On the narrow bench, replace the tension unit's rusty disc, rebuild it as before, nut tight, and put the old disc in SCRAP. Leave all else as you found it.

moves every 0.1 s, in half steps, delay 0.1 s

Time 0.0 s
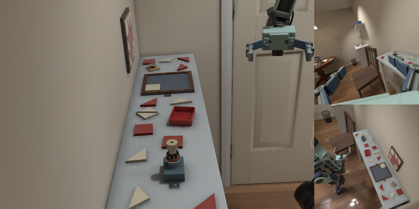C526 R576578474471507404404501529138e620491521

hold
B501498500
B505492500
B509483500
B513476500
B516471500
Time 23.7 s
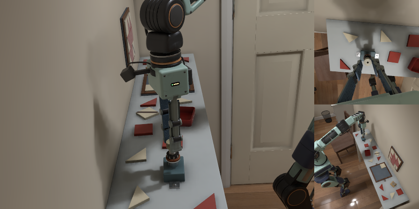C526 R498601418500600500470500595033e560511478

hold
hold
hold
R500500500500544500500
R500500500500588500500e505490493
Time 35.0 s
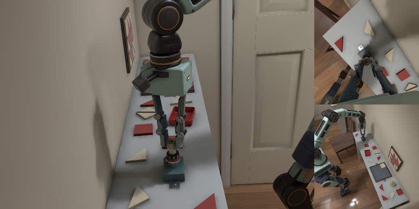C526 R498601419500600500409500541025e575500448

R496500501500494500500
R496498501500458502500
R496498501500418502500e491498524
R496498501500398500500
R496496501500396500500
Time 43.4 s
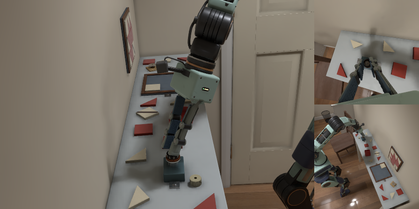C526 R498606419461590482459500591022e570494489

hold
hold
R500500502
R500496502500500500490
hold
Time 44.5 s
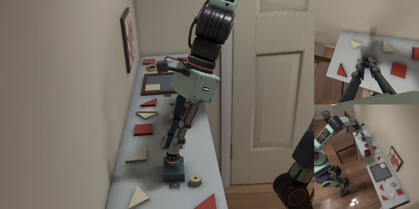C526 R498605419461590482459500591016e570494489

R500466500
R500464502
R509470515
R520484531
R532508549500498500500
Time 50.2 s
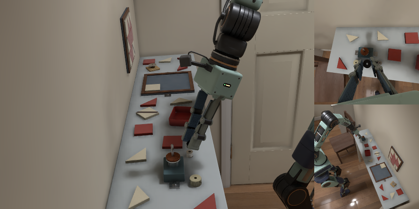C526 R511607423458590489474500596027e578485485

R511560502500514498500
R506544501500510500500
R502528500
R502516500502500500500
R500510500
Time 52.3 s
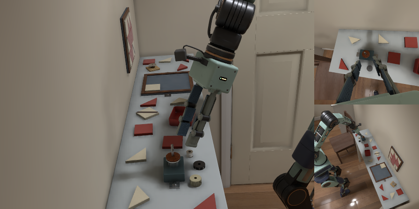C526 R506599422460590486467500594044e578485487

R463510487500488502500
R482528491e476526503
R496538499e483520497
R500542500e486516493
R500538500e490512490
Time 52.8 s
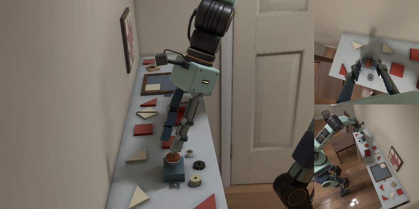C526 R497602419461590483459500591044e571493489

R500530500e492510491
R500520500e495508493
R500510500e497502496
hold
hold
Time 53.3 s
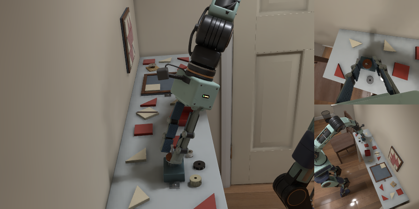C526 R497609419461590483459500591044e569495487

hold
R500500500500500498485
hold
R500500500500500500500
hold
hold
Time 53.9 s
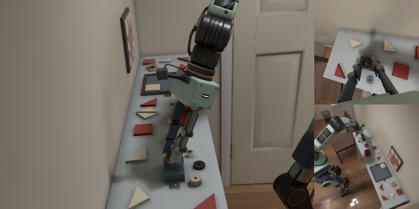C526 R497609419461591483459500591033e569495488

hold
R500490500
R500478500
R500470500
R498466500
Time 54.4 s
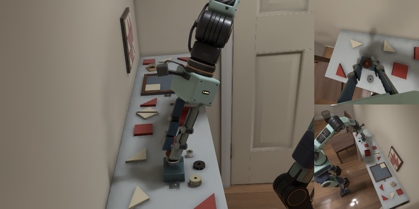C526 R498606419461590482459500591033e570494488

R498464500
R496464501
R480472502
R460484504
R434508505
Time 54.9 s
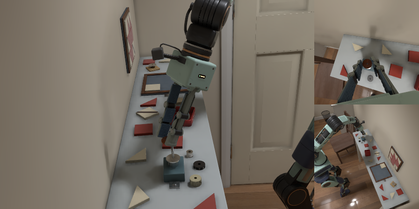C526 R495598419461591483459500591033e572492490

R417530504500498502500
R421558504498498502500
R438576504
R462576504
R484568501500498502500
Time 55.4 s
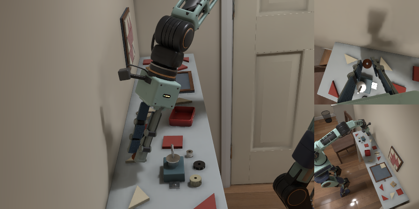C526 R476611421462591482458501591033e561508489

R496548499
R500528500
R500516500
R502512500
hold
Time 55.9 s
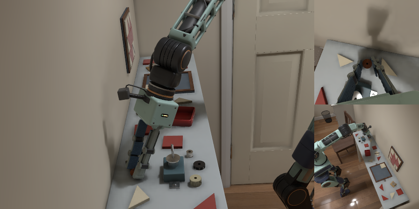C526 R475621421461590482457500590033e558515487

R500502500500500500511
hold
hold
hold
hold
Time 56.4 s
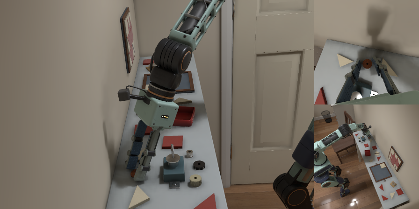C526 R475621421461590482457500590044e558515487

hold
R500492500
R501480504500500500528
R502470518500504500500
R504470540500510498500
R508472568499516496500e517474544
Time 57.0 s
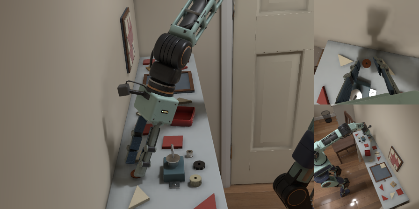C526 R475617423461590483459500591055e559513488

R510474592501520494500e523470553
R513480605501522494500
R513484605501522494500
R515486607501522494500
R516488609501522496500
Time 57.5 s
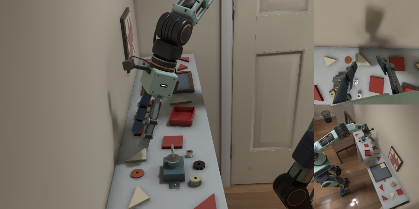C526 R478611447462592489476501597072e565504501

R518488609501522496500
R518490611501524496500
R518490611501524496500
R518492611502522498500
R518492609502522498500
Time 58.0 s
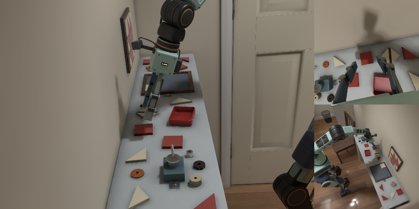C526 R483608477464593498497502600072e575496512

R518494609502524498500e530490539
R515494607502524498500
R516494611502522498500
R514494611502522500500
R512494610502524500500
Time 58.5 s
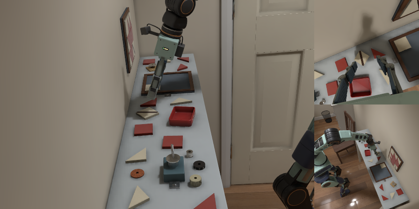C526 R488606507466594506519501598072e583493523

R510496610502524500500
R508498611502524500500
R506498611502522502500
R504496609502522502500
R500498612502524502500
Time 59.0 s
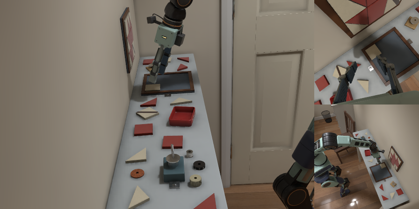C526 R491605537468594514540500592072e589494530

R497500609502524502500
R494500611505522503500
R492500612505522503500
R490502610503524504500
R486504611503524505500e490546531
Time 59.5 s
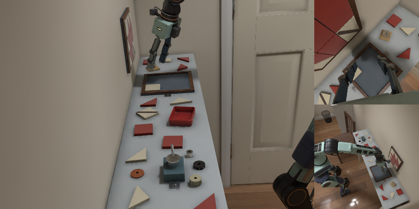C526 R491604568470593523559499581072e589500537

R485506607503522505500
R484508603503520505500
R485512578503516504500
R490514553505512503500
R495510525
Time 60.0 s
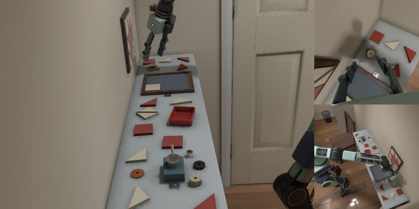C526 R487606595472591529573500568072e584515544

hold
hold
hold
hold
hold
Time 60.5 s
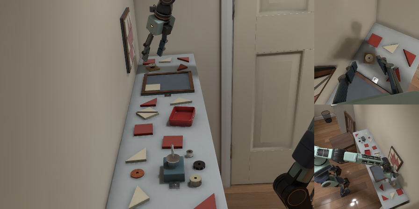C526 R487607598472591532575500566072e583517544

R496508513500500500472
R493518524
R491528526
R493530524
R497526515
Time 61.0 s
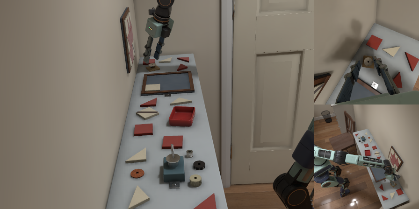C526 R485612603472591532575500566044e581522545

R499518504
R500512500
R500510500
hold
R500502500
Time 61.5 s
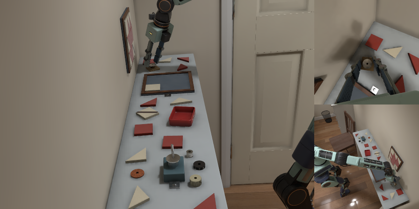C526 R485616604472591532575500566044e580526546

R500500500500500500485
hold
hold
hold
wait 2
R500490500
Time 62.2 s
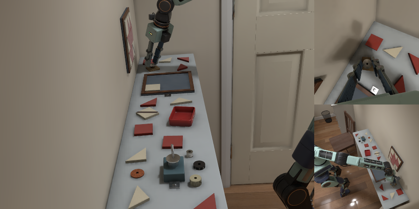C526 R485616604472591532575500566033e580527546

R501478496
R502466481500494500500
R504460460498490498500
R505460432497484496500
R506466407497480495500
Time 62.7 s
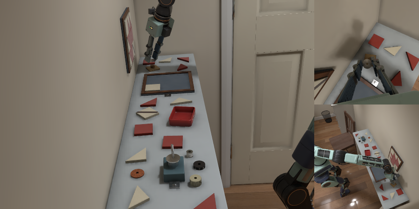C526 R485609598471591530571500570033e582520545

R507472394497480495500
R509478394497480495500
R507482394497478496500e517456482
R507484394497480496500
R509486394497480496500
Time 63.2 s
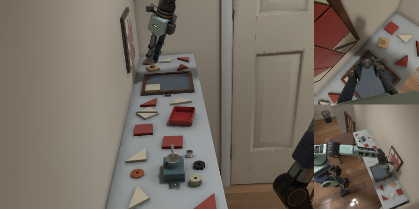C526 R487602570469592523556498583033e587504539

R507488391495478497500
R507490393495478497500
R509490394497480496500
R509490394498480498500
R507490393498478498500
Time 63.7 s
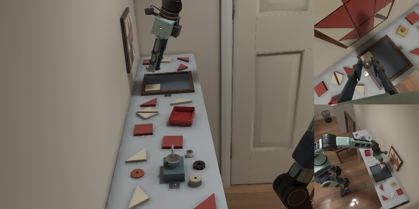C526 R489599540468593515539499592033e590494532

R507492394498478498500
R507494394498480498500
R509494392498480498500e496488478
R509494394498478500500
R508496396498478500500
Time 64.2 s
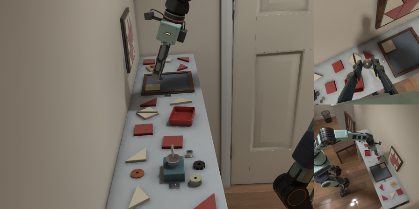C526 R491597511466594507520500598033e589488524

R509496392498478500500
R507496393498480500500
R509496392498480502500
R507496394498478502500
R509498394498478502500
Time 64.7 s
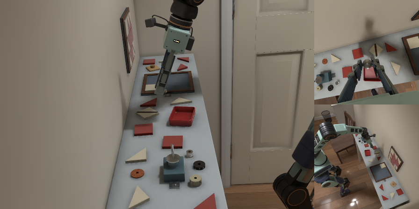C526 R493596482464593499500501600033e587485515

R507498394498480502500
R507498393498480502500
R509500392498478502500e477508468
R509500394499478504500e477510468
R508500396499480504500
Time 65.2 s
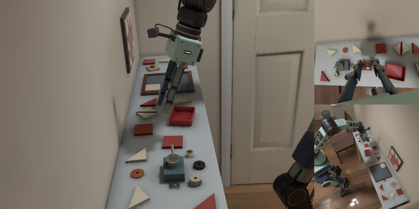C526 R495596453463593491480501598033e581486506

R507500394499480504500
R508504396499480504500
R507506403499480504500
R505506422499484504500
R505508442499488504500
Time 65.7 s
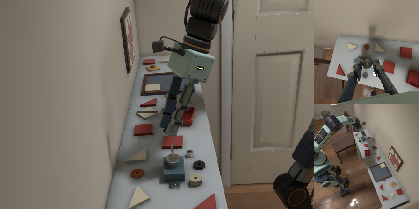C526 R497596425462591484462500593033e575489494

R502510469
R502510489
hold
hold
hold
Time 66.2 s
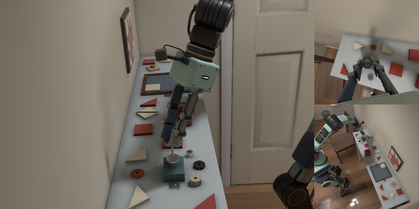C526 R497599419461590482459500591033e573491490

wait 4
R500506500
R500510500
R500510500
R500508500
R500506500
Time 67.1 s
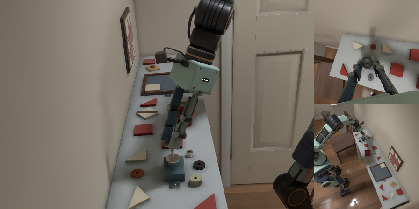C526 R497600419461590482459500591033e573491489

R500506500
hold
hold
hold
R500512500
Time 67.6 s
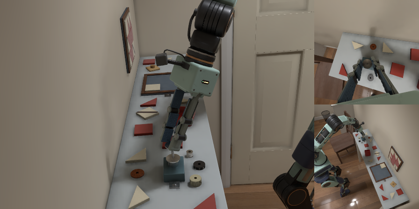C526 R497601419461590482459500591033e572492489

R500524500
R500530500
R500530500
R500526500
R500518500
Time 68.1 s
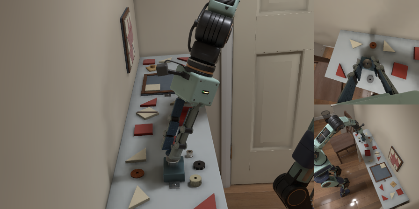C526 R497608419461590482459500591033e570494487

R500510502
hold
hold
R502502500500500500511
hold
hold
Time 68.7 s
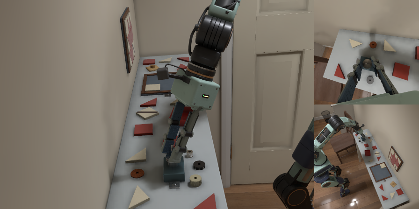C526 R497609419461590482459500591033e570494486

hold
hold
hold
R500490500
R500478500
R500468500e505494515
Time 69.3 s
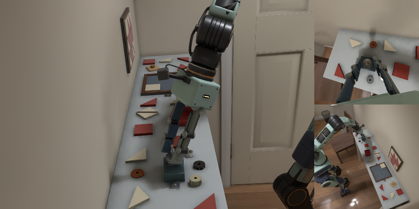C526 R497609419461590482459500591044e570494487

R498462502e507492517
R498460500
R502462500
R515472505502504500500
R531488512502510498500
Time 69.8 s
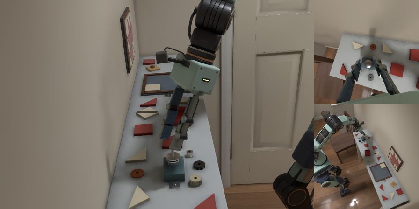C526 R498599419461590482459500591044e573491490

R550514514500516498500
R561542518500518500500
R554564516500520500500
R539572511500520500500
R522566506502518498500
